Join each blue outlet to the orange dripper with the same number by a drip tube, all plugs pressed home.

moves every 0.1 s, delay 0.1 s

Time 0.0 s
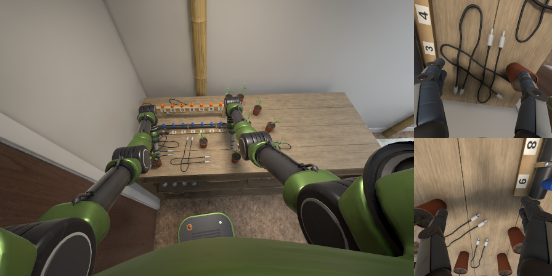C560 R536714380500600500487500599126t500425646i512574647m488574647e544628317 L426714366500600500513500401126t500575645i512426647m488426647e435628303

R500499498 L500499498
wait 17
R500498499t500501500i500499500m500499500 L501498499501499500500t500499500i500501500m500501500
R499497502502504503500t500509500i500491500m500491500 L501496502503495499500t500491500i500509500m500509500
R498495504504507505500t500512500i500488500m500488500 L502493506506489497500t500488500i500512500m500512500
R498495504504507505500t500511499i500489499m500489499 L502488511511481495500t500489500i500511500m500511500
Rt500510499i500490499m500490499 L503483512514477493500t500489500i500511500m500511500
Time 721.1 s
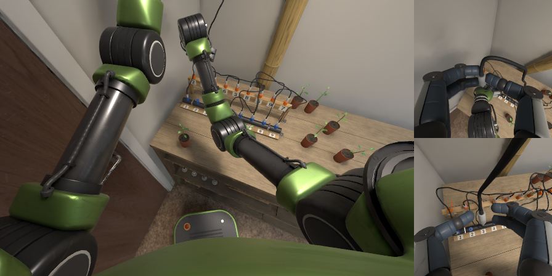C560 R500606420546574549583482448026t500478630i512521630m488522631e519614321 L486527421489576564599509506006t500511628i512489631m488488631e463549329

R499501498t500505500i500496501m500495500
Rt500505500i500496500m500495500
Rt500505500i500495500m500495500
Rt500505500i500495500m500495500
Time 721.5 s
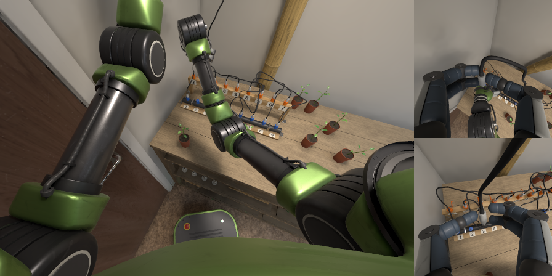C560 R500607420546574549583482448015t500484630i512516631m488515631e519614321 L486527421489576564599509506006t500511628i512489631m488488631e463549329

Rt500504500i500495500m500495500
Rt500502499i500499500m500499500
Rt500504497i500498498m500498498
Rt500506496i500497498m500496497
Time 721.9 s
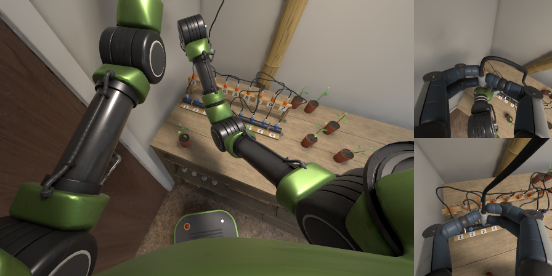C560 R500607420546574549583482448008t500487630i512512631m488512631e519614321 L486527421489576564599509506006t500511628i512489631m488488631e463549329

Rt500507496i500495498m500494497
R499499500501499500500t500507496i500495498 L501501499
R494502503505497498500t500507496m500494497 L504508505503504500500
R489505508511494495500 L508518513506509501500
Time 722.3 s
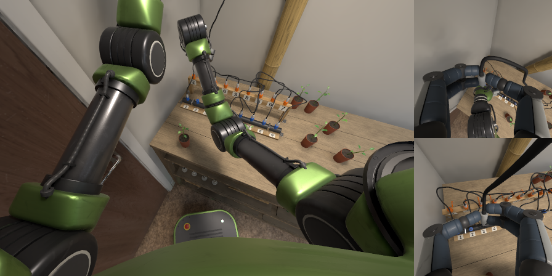C560 R499607421546574549584482448006t500489628i512511630m488512630e519614321 L486527421489576564599509506006t500511628i512489631m488488631e463549329

R484511515518492488500 L513531523509515502500
R483516520524490481500 L517540530511519502500
R484520521525491473500 L518543531511521502500
R487522521525491469500 L518544528511521501500
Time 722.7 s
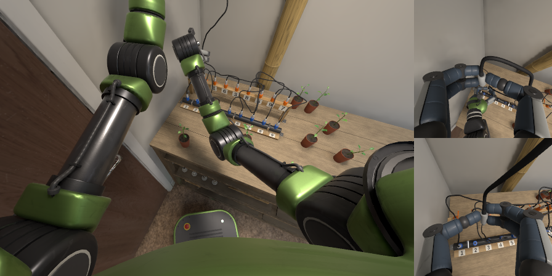C560 R494611427551553568585479452006t500489628i512511630m488512630e517620316 L491538430500568573599511489006t500511628i512489631m488488631e462557330

R483524521523490468500 L518548527512522499500
R479526522519488472500 L519556527513522496500
R478523524512487486500 L516561526515519494500
R481519525506487501500 L511563523516515493500t500494497i500505498m500505498
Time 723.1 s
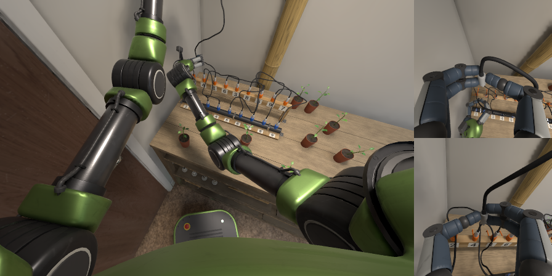C560 R488619436554514583580461455006t500489628i512511630m488512630e517626310 L498556441522557579593513465006t500511628i512489631m488488631e459567330

R486513524500489515500 L506559518516510493500t500494496m500506497
R490510521497491521500 L502552512515506494500
R493510516496494522500 L500542507513503495500i500506497
R495515512497495519500 L498533504510502496500
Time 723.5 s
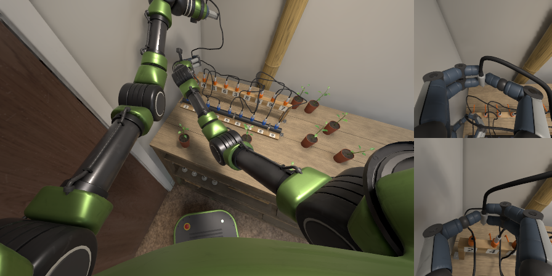C560 R483624444540521589590475465006t500489628i512511630m488512630e518623312 L501576447535540585589513457005t500510628i512488631m488488631e455583328

R497526507498497514500 L498521501507501497500
R498534503499498508500 L498511500
R500534500
R500528499
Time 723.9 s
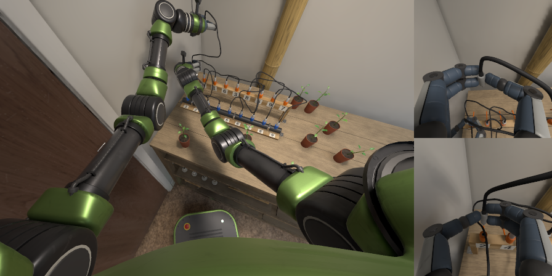C560 R481634447533529590594489469006t500489628i512511630m488512630e519622315 L500584449538531587589514457005t500510627i512488631m488488631e454591326

R501517499
hold
hold
R500499498
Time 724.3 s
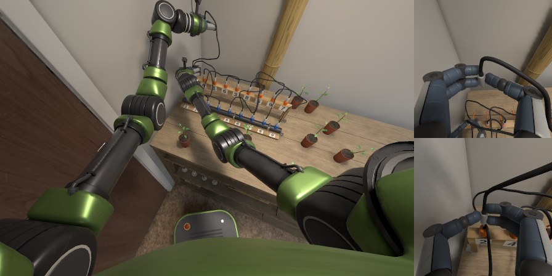C560 R482640448533529590594489469006t500489628i512511630m488512630e520622314 L500584449538531587589514457005t500510627i512488631m488488631e454591326

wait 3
L501499498
hold
hold
R501494496500499501500
R502489493500498502500
R505490487500496501500
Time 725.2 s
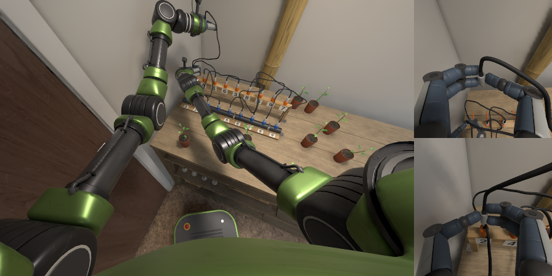C560 R481639447532529590595490469006t500489628i512511630m488512630e520623314 L500584449538532587589514457005t500510627i512488631m488488631e454591326

R508494484500496501500
R508503484500496500500
R506509488500497500500
R503514493 L500499498
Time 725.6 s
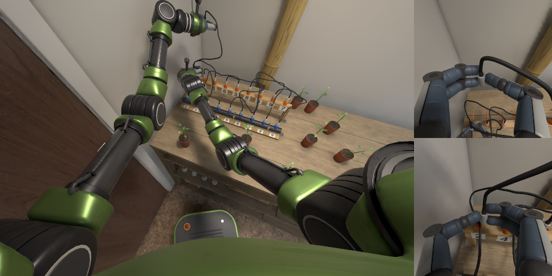C560 R484638442528530591596491474006t500489628i512511630m488512630e523629310 L500584449538532587589514457005t500510627i512488631m488488631e454591326

R500515498500498500500 L500499498
R494511501500496500500
R490506503501494500500
R486501504501493500500 Lt500495498
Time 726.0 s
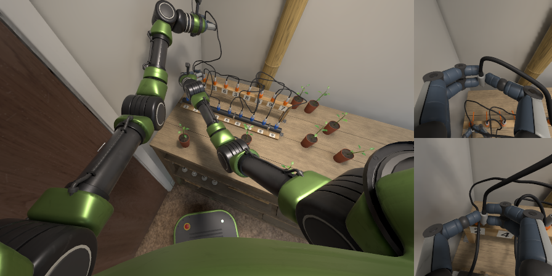C560 R483643442524530592597490478006t500489628i512511630m488512630e525630308 L500584449538532587589514457005t500510627i512488631m488488631e454591326

R485499505500492500500
R485499505500492500500
R486499505500493500500
R488499504500495500500
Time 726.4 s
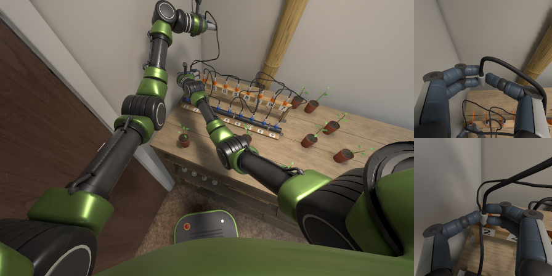C560 R477644444516529594599490487006t500489628i512511630m488512630e524628311 L500584449538532587589514457006t500511628i512489631m488488631e454591326

R492498502
R497496500500500500500
R503493498500502500500
R509491499500505500500
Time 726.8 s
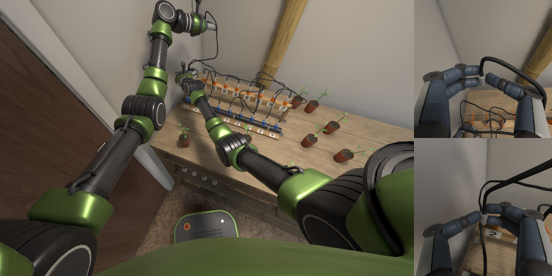C560 R475643445513529595599490489005t500489628i512511630m488512630e523626312 L500584449538532587589514457006t500511628i512489631m488488631e454591326

R513491500500507500500
R514492503500507500500
R513494504500506500500
R510497503500504500500
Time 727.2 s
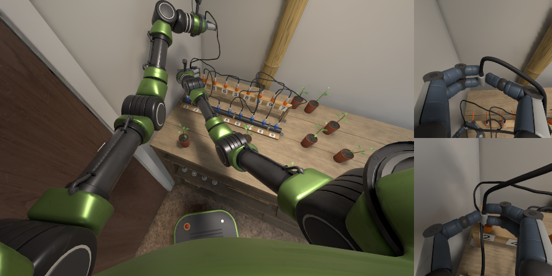C560 R479641446520530593598490482005t500489628i512511630m488512630e523626312 L500584449538532587589514457006t500511628i512489631m488488631e454591326

R506498502
R503499500
hold
hold
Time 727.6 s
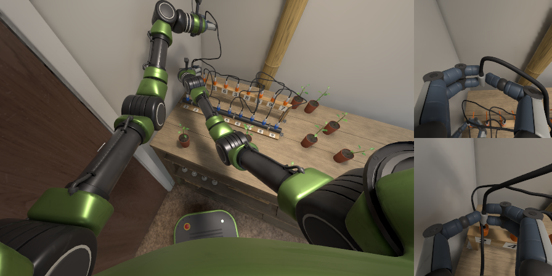C560 R481641447522530593597490480005t500489628i512511630m488512630e523625313 L500584449538532587589514457006t500511628i512489631m488488631e454591326

hold
R503498494501501500500
R505498489501502500500
R506499485501503500500
R505500485500503500500
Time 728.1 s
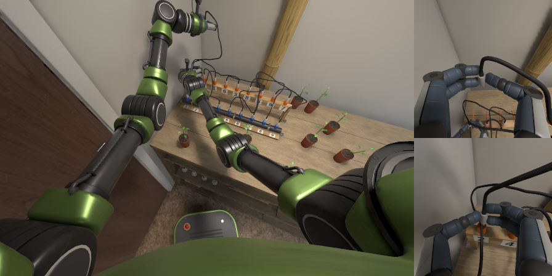C560 R482640445524529593597491478005t500489628i512511630m488512630e524627312 L500584449538532587589514457006t500511628i512489631m488488631e454591326

R502505489
R499510494
R494510499500499500500
R490506503500496500500
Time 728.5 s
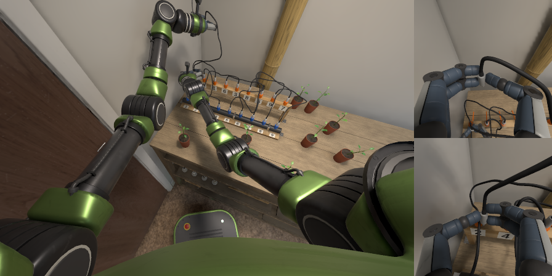C560 R483643442526529592597491476005t500489628i512511630m488512630e524630309 L500584449538532587589514457006t500511628i512489631m488488631e454591326

R487501505500495500500
R487500507501494500500
R489499508500495500500
R493499510500496500500
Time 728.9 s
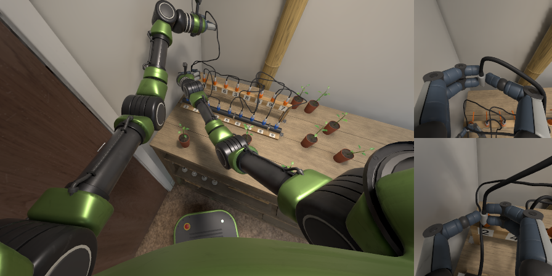C560 R478644445520529594598491482005t500489628i512511630m488512630e523628311 L500584449538532587589514457006t500511628i512489631m488488631e454591326

R497498510
R501498509
R502496505
R502494501
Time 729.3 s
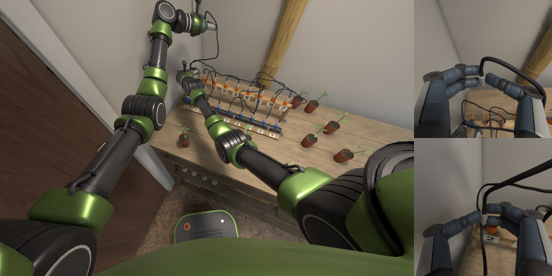C560 R477644448518529594598490484005t500489628i512511630m488512630e522624314 L500584449538532587589514457006t500511628i512489631m488488631e454591326

R501492498
R502493497500501500500
R504496496500503500500
R506497496500504500500
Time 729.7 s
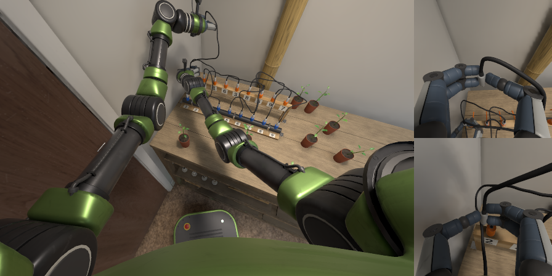C560 R478642449518529594598490484005t500489628i512511630m488512630e522624315 L500584449538532587589514457006t500511628i512489631m488488631e454591326

R508499495
R509499495501503500500
hold
hold
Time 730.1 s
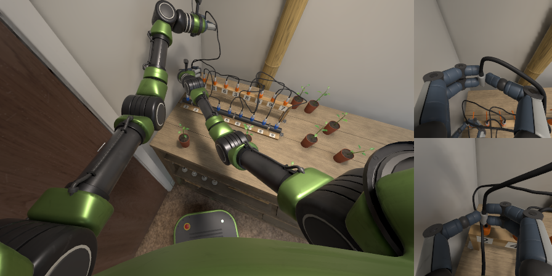C560 R481642447522529593597491480005t500489628i512511630m488512630e523625313 L500584449538532587589514457006t500511628i512489631m488488631e454591326

hold
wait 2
R497498499499499500500
R494498500499497501500
R491498500499496500500
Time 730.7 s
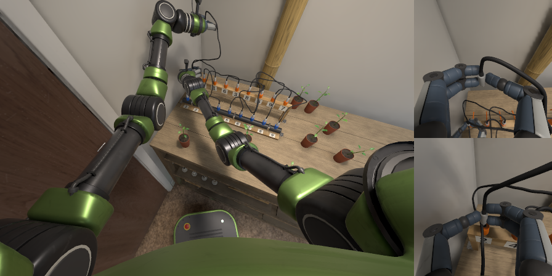C560 R481642447522529593597491479005t500489628i512511630m488512630e523625313 L500584449538532587589514457006t500511628i512489631m488488631e454591326

R490500499500496500500
R491503497500496500500
R492506494500496500500
R493506491500497500500
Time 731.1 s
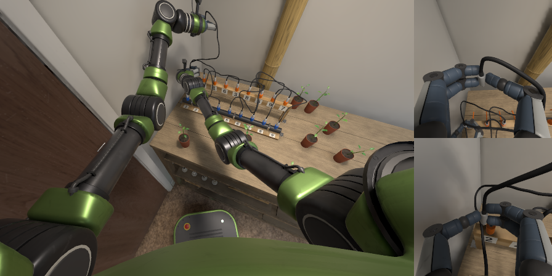C560 R477642448518530594598491484005t500489628i512511630m488512630e522624314 L500584449538532587589514457006t500511628i512489631m488488631e454591326

R493505489500497500500
R494506489
R496507492
R499508494500501500500
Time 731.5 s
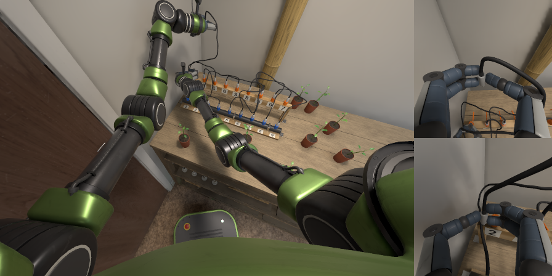C560 R475645445515530594599491488005t500489628i512511630m488512630e523626312 L500584449538532587589514457006t500511628i512489631m488488631e454591326

R502507496500502500500
R506504496500504500500
R508501495500505500500
R510499494
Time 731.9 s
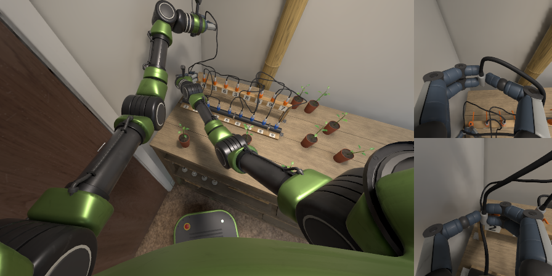C560 R475648444517530594599491486005t500489628i512511630m488512630e523627311 L500584449538532587589514457006t500511628i512489631m488488631e454591326

R509499494500503500500
R508497496500503500500
R507495496500503500500
R505491497
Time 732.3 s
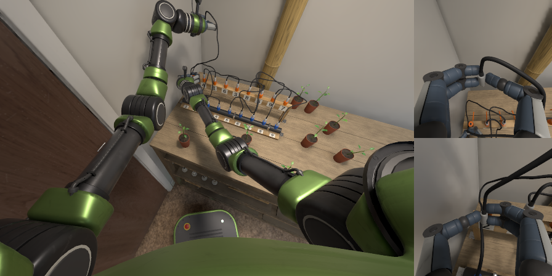C560 R478648442521530593598491481005t500489628i512511630m488512630e523629309 L500584449538532587589514457006t500511628i512489631m488488631e454591326

R503488498
R502485501
R502484503
R503486507
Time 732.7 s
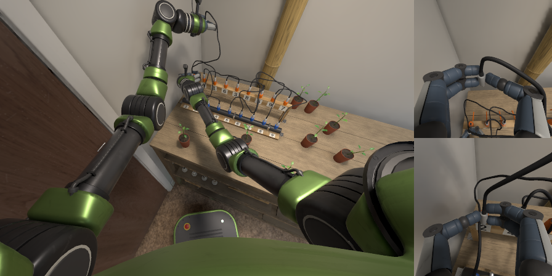C560 R480644442522530593597491480005t500489628i512511630m488512630e524630309 L500584449538532587589514457006t500511628i512489631m488488631e454591326

R503490509
R503495511
R504497510
R503499506
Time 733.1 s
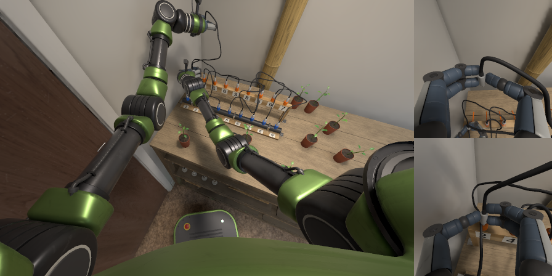C560 R481641445522530593597491480005t500489628i512511630m488512630e523627312 L500584449538532587589514457006t500511628i512489631m488488631e454591326

R502499502
hold
hold
hold
R503498494501503500500
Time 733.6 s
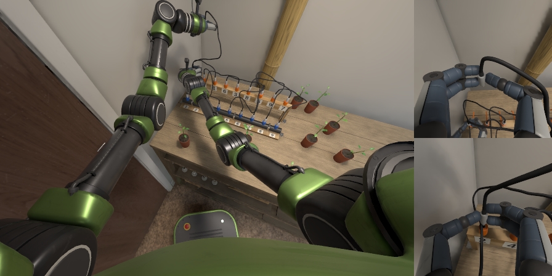C560 R482641447522530593597491480005t500489628i512511630m488512630e523626313 L500584449538532587589514457006t500511628i512489631m488488631e454591326

R506497488501505500500
R508498482501506500500
R509499481501506500500
R507504484501505500500
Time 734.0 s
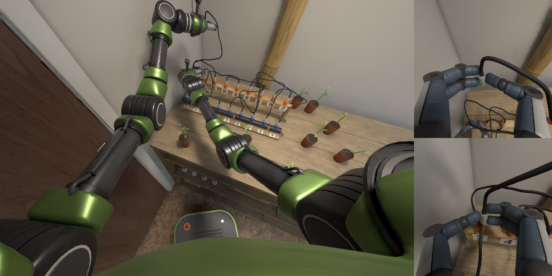C560 R483640444526529592596491475005t500489628i512511630m488512630e524628310 L500584449538532587589514457006t500511628i512489631m488488631e454591326

R504507490
R501509496500501500500
R498508499500499500500
R494504502500497500500
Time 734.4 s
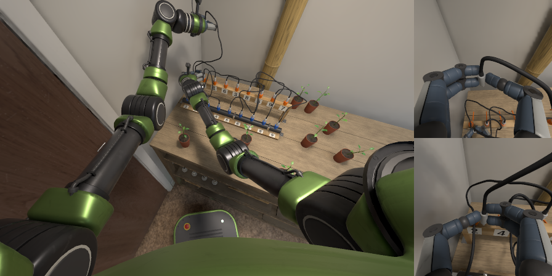C560 R485643440530529591595491471005t500489628i512511630m488512630e524631307 L500584449538532587589514457006t500511628i512489631m488488631e454591326

R490501504500496500500
R487499506500495500500
R486499506500495500500
R490499504500496500500
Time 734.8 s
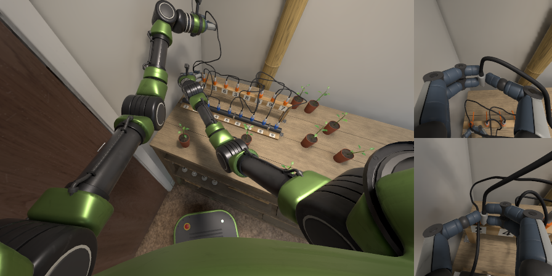C560 R482644442526529592596491475005t500489628i512511630m488512630e523630309 L500584449538532587589514457006t500511628i512489631m488488631e454591326

hold
R499498500
hold
hold
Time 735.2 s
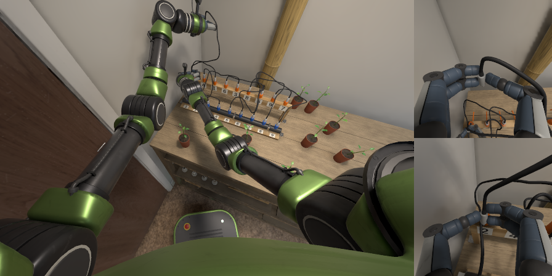C560 R479644443523529593597491478005t500489628i512511630m488512630e523628310 L500584449538532587589514457006t500511628i512489631m488488631e454591326

hold
R501497498 L503504497499497502500
R503494497500501500500 L507510496497494505500
R503491497500502500500 L511517495496492507500
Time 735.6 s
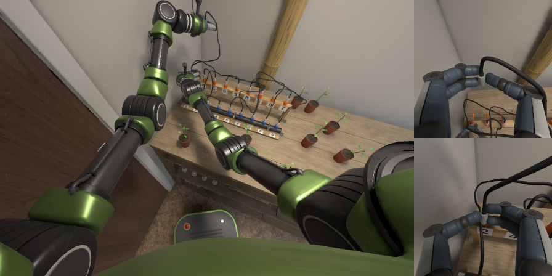C560 R479644443523529593597491479005t500489628i512511630m488512630e523628310 L501585449536533588590514458006t500511628i512489631m488488631e454591326

R504490499500504500500 L513522495496491508500
R503491502500504500500 L515528495496491508500
R503493506500504500500 L514532495496490508500
R503496508500504500500 L513536495496491507500
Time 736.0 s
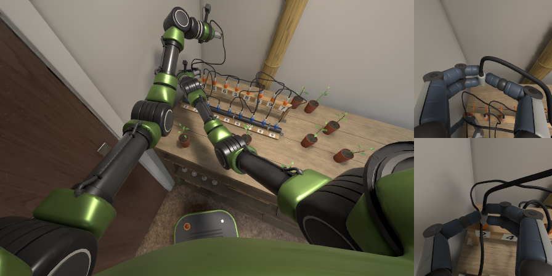C560 R481641444527529592596491475005t500489628i512511630m488512630e522628311 L505593448523540589592521467006t500511628i512489631m488488631e459595324

R503498509 L512537495496491507500
R502498506500502500500 L510538495496491508500
L509537495496491508500
L506534496496491508500
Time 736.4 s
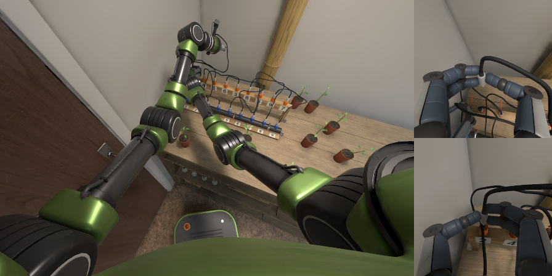C560 R482640447530529591595491471005t500489628i512511630m488512630e521624313 L509607447509546588593528476006t500511628i512489631m488488631e465599320

L504532496496491507500
L502527497496491507500
L501523497497491507500
R500499499 L501517498498494505500
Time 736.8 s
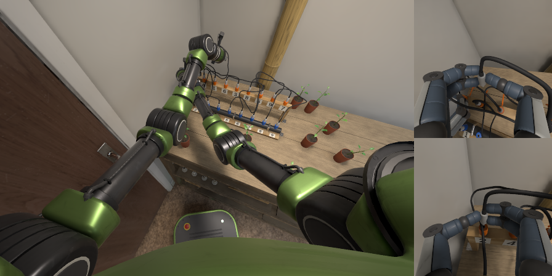C560 R482640447530529591595491471005t500489628i512511630m488512630e521624314 L510619446495550586592536485006t500511628i512489631m488488631e469600319

L500513498499497503500
L500507498
hold
hold
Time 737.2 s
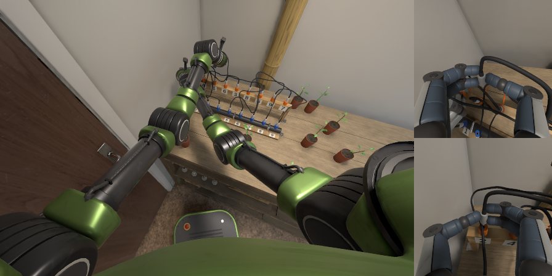C560 R482640447530529591595491471005t500489628i512511630m488512630e521624314 L510624446489551585591539488006t500511628i512489631m488488631e471599319

hold
L500504499
L500510499
L500515499
L499515497
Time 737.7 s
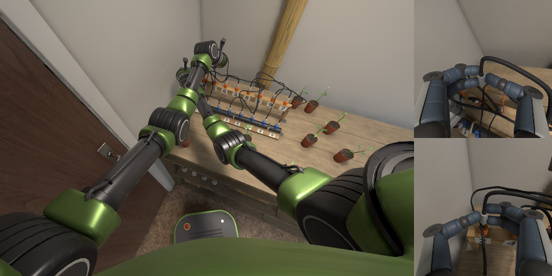C560 R482640447530529591595491471005t500489628i512511630m488512630e521624314 L510625446490551585591539488006t500511628i512489631m488488631e471599319

L497512496
L495509494
L493504493
L491499491
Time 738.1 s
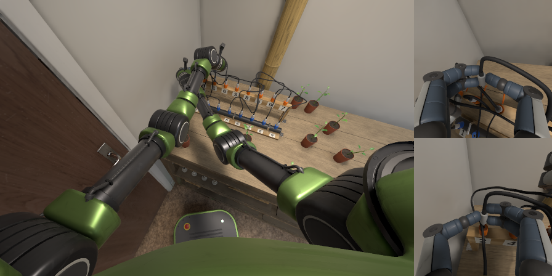C560 R482640447530529591595491471005t500489628i512511630m488512630e521624314 L509630446490551585591539488006t500511628i512489631m488488631e471601318

L489494489
L488492488
L488491489
L489492490
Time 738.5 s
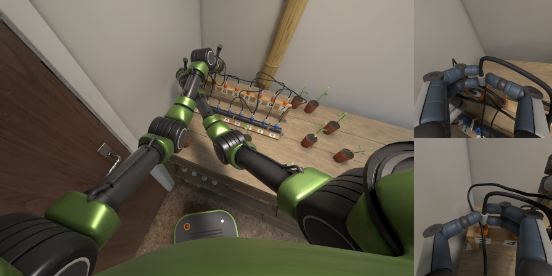C560 R482640447530529591595491471005t500489628i512511630m488512630e521624314 L506629443490551585591539488006t500511628i512489631m488488631e469607315

L493495493
hold
hold
hold
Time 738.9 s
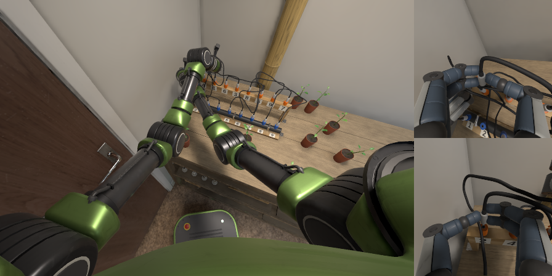C560 R482640447530529591595491471005t500489628i512511630m488512630e521624314 L503627441490551585591539488006t500511628i512489631m488488631e467610314

R500501499500500499500
R499503500499500499500
R499505500
R500505499
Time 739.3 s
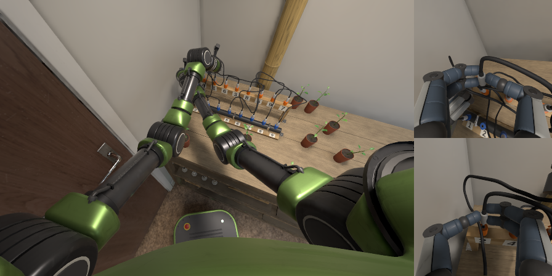C560 R482641447530529591595490471005t500489628i512511630m488512630e521624314 L503628440490551585591539488006t500511628i512489631m488488631e467610314

R500506498
R500505498
R500503499
R500501499
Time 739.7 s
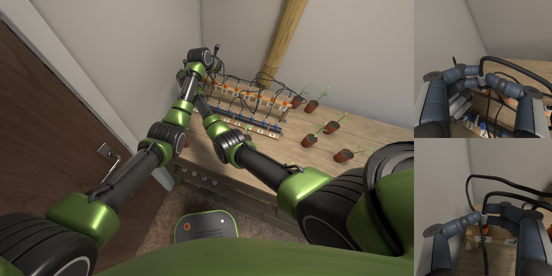C560 R481643447530530590595490471005t500489628i512511630m488512630e520623314 L503628440490551585591539488006t500511628i512489631m488488631e467610314

L499499498
hold
hold
R500501499
R499503499
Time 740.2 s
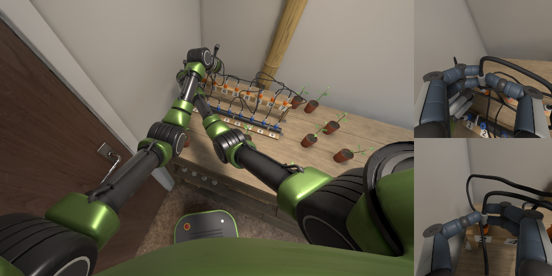C560 R481644448530530590595490471005t500489628i512511630m488512630e520623315 L503627441490551585591539488006t500511628i512489631m488488631e467610314

R499504499
R499505499499500499500
R500505499
hold
